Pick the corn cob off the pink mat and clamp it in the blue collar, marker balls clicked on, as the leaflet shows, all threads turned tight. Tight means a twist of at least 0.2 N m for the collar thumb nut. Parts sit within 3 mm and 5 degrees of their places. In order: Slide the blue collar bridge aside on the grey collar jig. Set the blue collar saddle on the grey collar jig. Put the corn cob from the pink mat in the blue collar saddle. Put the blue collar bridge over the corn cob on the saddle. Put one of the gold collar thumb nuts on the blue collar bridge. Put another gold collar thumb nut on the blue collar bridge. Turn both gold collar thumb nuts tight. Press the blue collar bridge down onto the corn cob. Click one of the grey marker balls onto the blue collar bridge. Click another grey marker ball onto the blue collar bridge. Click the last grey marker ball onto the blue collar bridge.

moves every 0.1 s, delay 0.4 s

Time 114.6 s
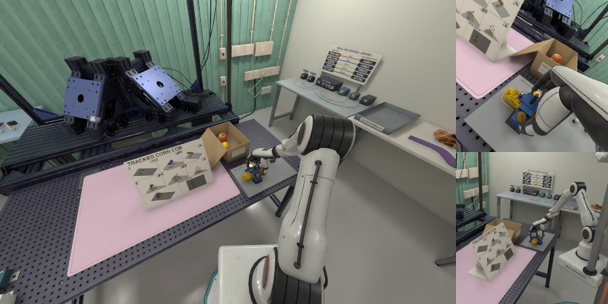C545 R544694402484598487438500578063t517508676i523625678m509562605r486558594l470555584e557560319

R499493497500517499500t507513501i499490500
R500489499t504511500i500491500
R500490500500490499500t501508500i501493500
R499494500500477500500t498502500
R500498500500472500500t496496500i501499500
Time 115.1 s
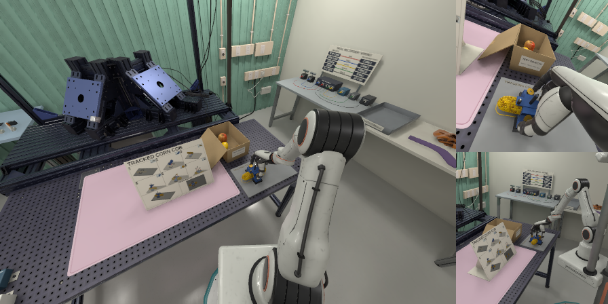C545 R544694402479598496482500598063t523508677i520624678m509562605r486558594l470555584e552552311

R500499500500470500500t496494500i501502500
R500500500500471501500t495496500i501502500
R500503499500475501500i501503500
R501507499500485501500t499499500i500503500
R501510499499497501500
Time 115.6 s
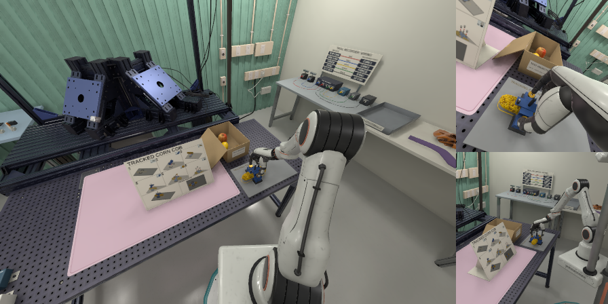C545 R544691402483598491454500589054t524514677i520618678m509562605r486558594l470555584e554553312

R500508498499511500500i500501500
R500504498500522500500t501502500
R501500498501527500500
R501500498500529500500t506506500i498495500
R500499498500529499500t508508501i498492500
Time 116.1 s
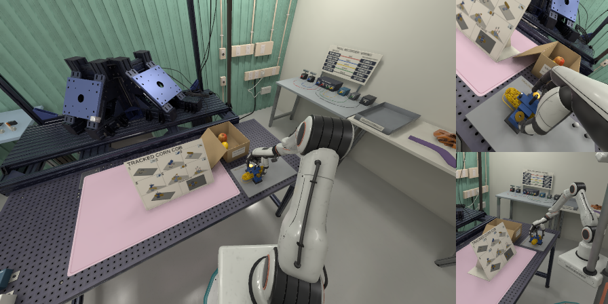C545 R544694402485598485432500573062t520509677i522623678m509562605r486558594l470555584e557561320

R499498497500527499500t509511501i498490500
R499493497500518499500t508513501i500490501
R500489499501506499500t504512500i500491500
R500489500501490499500i501493500
R499494500500477500500t499502500
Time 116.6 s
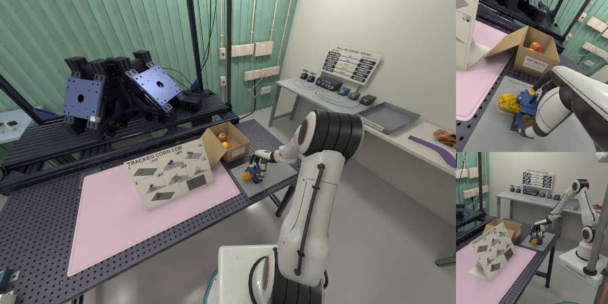C545 R544694402480598494474501597068t520504676i521626678m509562605r486558594l470555584e553553313

R500498501500472500500t497496500i501501500
R500500500500472500500t495494500i500504500
R501500499499482501500t494496500i500505501
R501500499499494501500t498498500i500504500
hold
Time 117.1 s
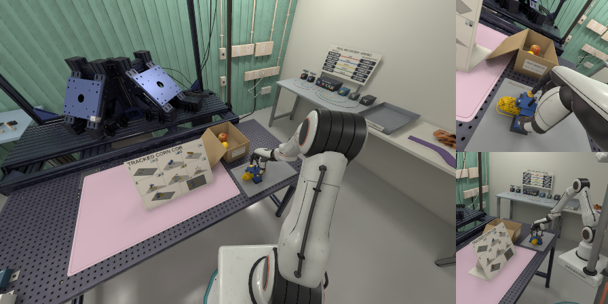C545 R544691402482598493463500593051t526516677i521616678m509562605r486558594l470555584e553551311

hold
R499500500500489500500
R499502500500480500500
R500507500500486500500
R500510498500498501500
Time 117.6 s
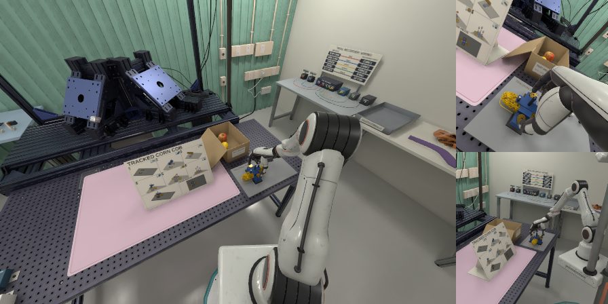C545 R544691402483598488444500583059t521511677i521622678m509562605r486558594l470555584e556556315

R500507498500511501500
R500504498500521500500
R501500498500527500500i500497500
R501500497500529500500t506505501i499494501
R500500497500530499500t508508501i498491501
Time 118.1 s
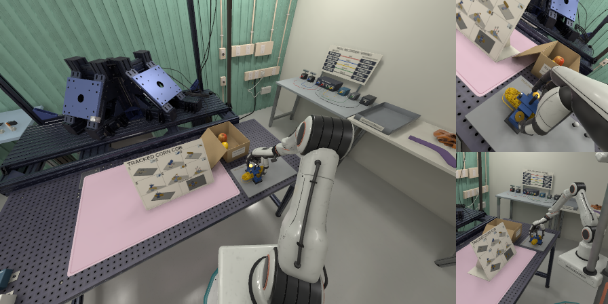C545 R544694402485598486432500573061t520510676i521623678m509562605r486558594l470555584e557560320

R499498497500527499500t510511501i499490501
R499493497500518499500t508513501i499490500
R500489499501506499500t504512500i500491500
R499490500501490499500
R499494500500477500500t498501500i501497500
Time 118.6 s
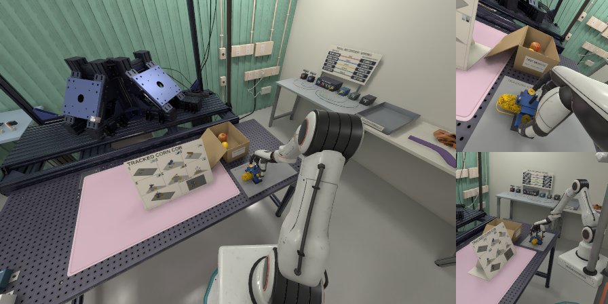C545 R544694402480598494474501597068t520504676i521626678m509562605r486558594l470555584e553553313

R500498501500472500500t496496500i501502500
R500499500500471500500t496495500i501505500
R500501500500471501500t495497500i501506500
R500503499499474501500
R501507499499485501500i500501500
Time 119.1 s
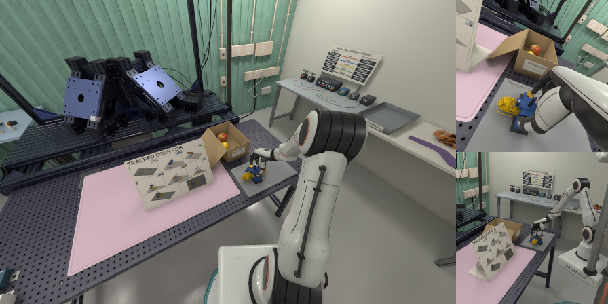C545 R544691402482598492463500593052t526516677i521616678m509562605r486558594l470555584e553552311

R501510499500498501500
R500508498500511501500
R500503498500522500500t501502500
R501499498500527500500t503503500i499498500
R501499498500529500500t507505501i498495500
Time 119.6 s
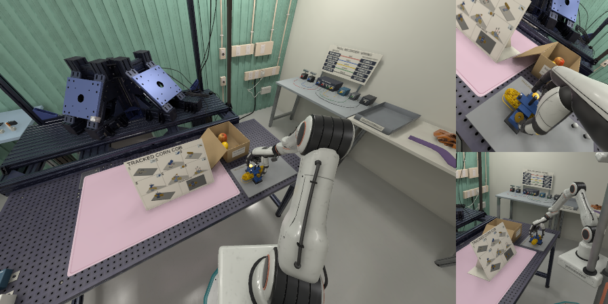C545 R544693402486598485429500571060t521510677i522622678m509562605r486558594l470555584e557560319

R500499498500530499500t509508501i498492500
R499498497500527499500t510512501i499490500
R499494497500518499500t508513500i499491500
R500489499500506499500t504512500i500492500
R499489500501490499500i501494500
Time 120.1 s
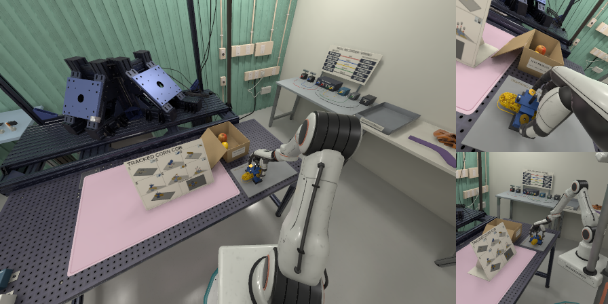C545 R544694402480598492465500594070t516503676i521627678m509562605r486558594l470555584e555555315

R499494500501477500500t497499500i501498500
R500498501500471500500t496495500i501503500
R500500500499470500500t496494500i501504500
R500500500500471501500t496497500i500504500
R500502499500475501500t499498500
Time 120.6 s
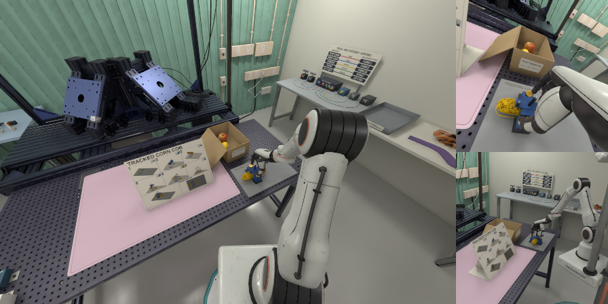C545 R544691402481598495474500597050t526517676i521617678m509562605r486558594l470555584e552550310

R501507499499486501500
R500511499499498501500
R500508499500511501500
R501503498500521500500
R501500498500527499500t503504501
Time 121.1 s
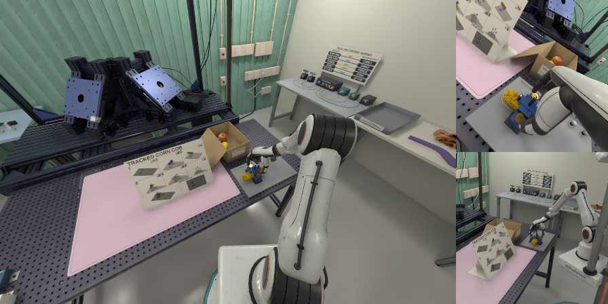C545 R544692402486598486431500572059t521511676i521621678m509562605r486558594l470555584e556559318

R501500498501529499500t505506501i499494501
R500499497501529500500t507509501i499492501
R499498497500527500500t508512501i499490501
R499494497500517499500t508514501i500490501
R500489498t504512500i500491500
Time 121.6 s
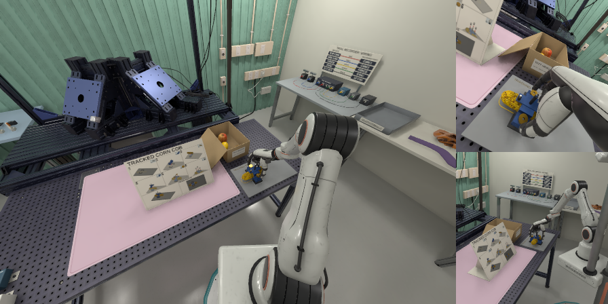C545 R544694402482598490455501589070t516504676i522628677m509562605r486558594l470555584e556557316

R499489500500490499500t501508500i501493500
R499494501500477500500t498501500
R500498501500472500500t497495500i501502500
R501499500500472500500t496494500i500505500
R501500499500482500500i500505500
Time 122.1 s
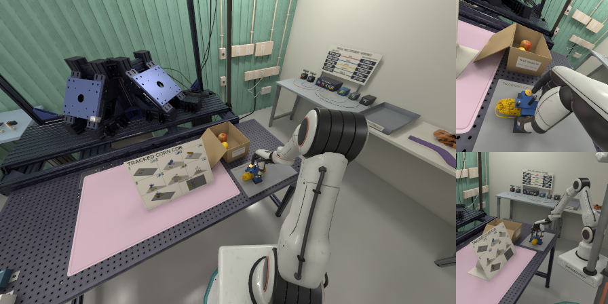C545 R544691402480598496482500598052t525517677i521618678m509562605r486558594l470555584e551550309

hold
R500499498500499501500
hold
hold
R499500501500489500500
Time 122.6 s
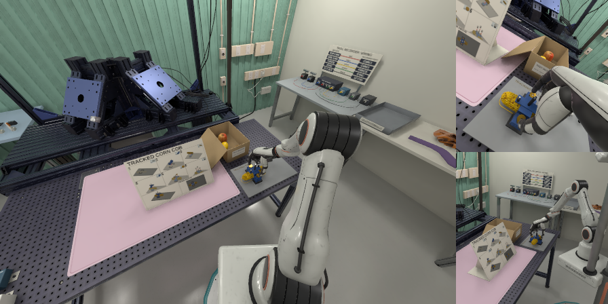C545 R544691402484598488445501583058t522512677i521621678m509562605r486558594l470555584e555555315

R499502501500479500500
R500507500500485500500
R501510498500497501500
R500507498500511501500
R501504498500521500500
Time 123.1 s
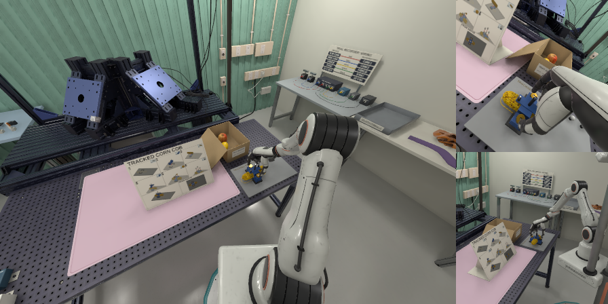C545 R544691402485598487436500577059t522511677i521621678m509562605r486558594l470555584e556557317

R501500498500527499500t502503500
R501500498500529500500t505505500i498495499
R500499497500529500500t508508501i498492500
R499498497500527499500t509511501i499490500
R498493498500518499500t509513501i500490500
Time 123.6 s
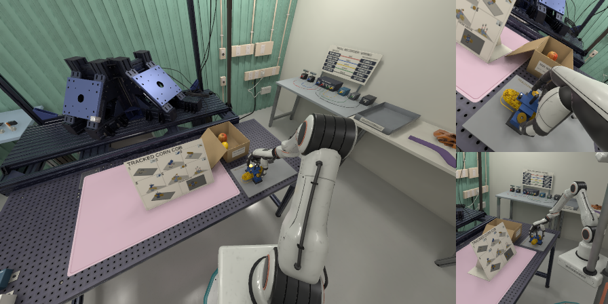C545 R544694402483598488445500583066t516507676i523627678m509562605r486558594l470555584e557559318

R499489499500506499500t505512500
R499490500501490499500t502509500i501493500
R499494500501477500500t498501500
R500497500500472500500t496496500i500503500
R501499500500471500500t495494500i500505501
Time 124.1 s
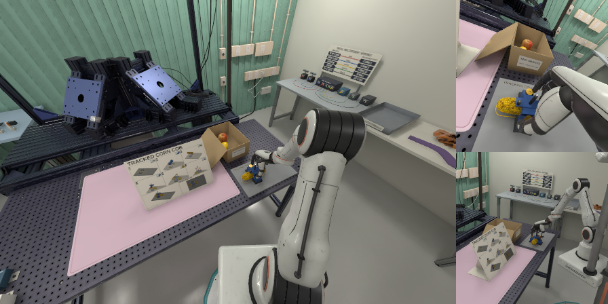C545 R544693402479598496484501599057t525512677i520621677m509562605r486558594l470555584e552551310

R500501500500471501500
R500503500499474501500
R500507499499485501500
R500510498500498501500
R501507498500511500500
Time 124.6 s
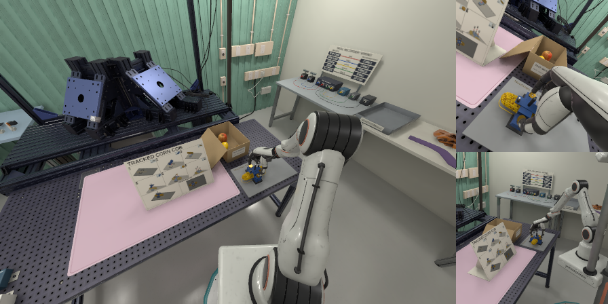C545 R544691402484598489443500582057t522513677i521620678m509562605r486558594l470555584e555555314

R501503498500522500500
R501500498500527500500t503503500i500498499
R501500498500529500500i499495499
R501499498500529499500t508508501i499492500
R499498497500526499500t509511501i499490500
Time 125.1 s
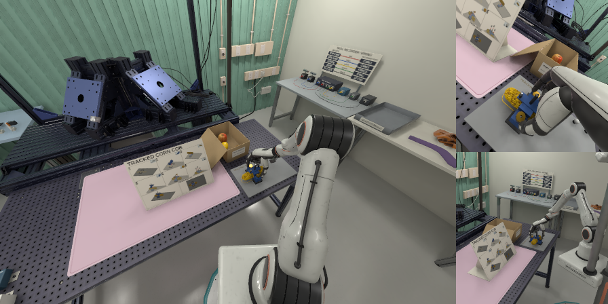C545 R544694402484598486437501578063t518508676i522624678m509562605r486558594l470555584e557560319

R499493498501518499500t507513501i499490500
R499489499501506499500t505512501i500491500
R499489500500490499500t501508501i500493501
R499494500500477500500t498501500i500498501
R500498501500472500500t496496500i500503501
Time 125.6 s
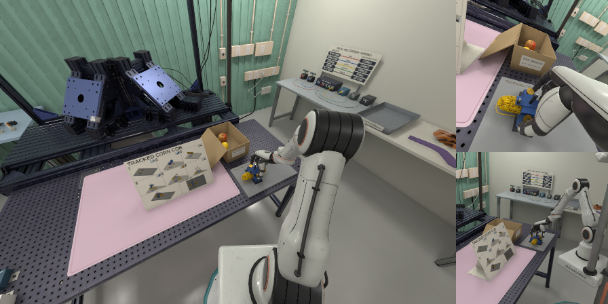C545 R544694402479598495481501598064t523508676i521624677m509562605r486558594l470555584e552552312

R500500500500470500500t496494499i500505500
R500501500500471501500
R500502499500475501500
R500507499499485501500
R500510498499498501500i501500500
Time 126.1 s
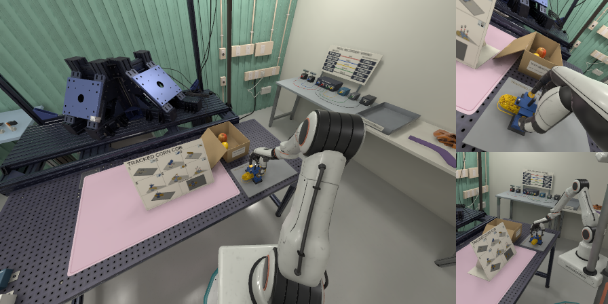C545 R544691402483598490452501588054t523515677i521618678m509562605r486558594l470555584e554553313

R501508498500511501500
R501503498500521500500
R501500498500527500500t502503501
R501500498501529500500t505505501i498495500
R501499498501529499500t508508501i498492500
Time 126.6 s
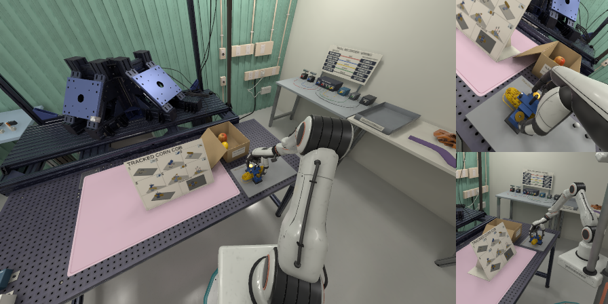C545 R544694402485598485431501573061t520510676i522623678m509562605r486558594l470555584e557561320

R499498497500527499500t509512501i498490500
R498494497500518499500t508513501i499490500
R499489499500506499500t505512501i500491500
R500489501500490499500t501508500
R500494500500477500500t498500500
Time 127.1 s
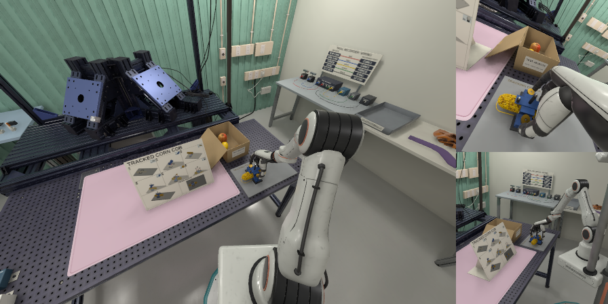C545 R544694402480598494474500596068t519504676i521626678m509562605r486558594l470555584e554554313

R500498500500471500500t496496500i500503501
R500499500500472500500t496494500i501505501
R500499499500482501500i501505500
hold
hold
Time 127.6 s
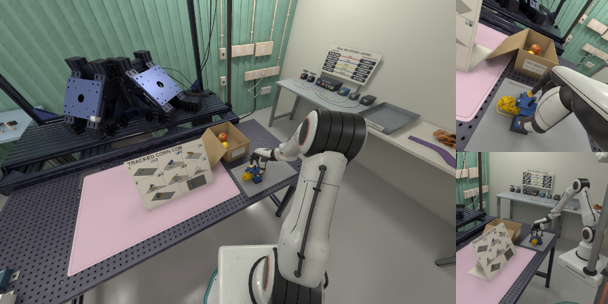C545 R544691402481598492463501593051t525516677i521616678m509562605r486558594l470555584e553552311

hold
R499501500500490500500
R499503499500481500500
R500507499500487500500
R501510499500498501500
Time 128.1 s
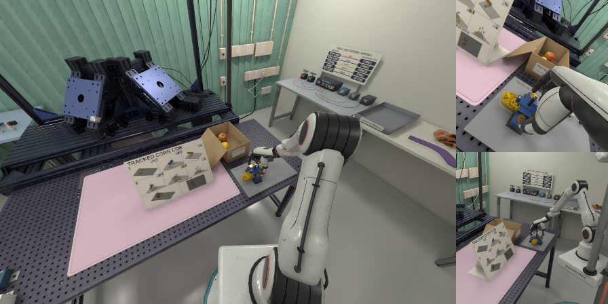C545 R544691402483598488444500583059t521512677i522622678m509562605r486558594l470555584e556556315

R500507498500511501500
R500504498500521500500i499498500
R501500498500527499500t503503500
R501500498500529499500t506505500i498494500
R500499497500529500500t507509500i498491500
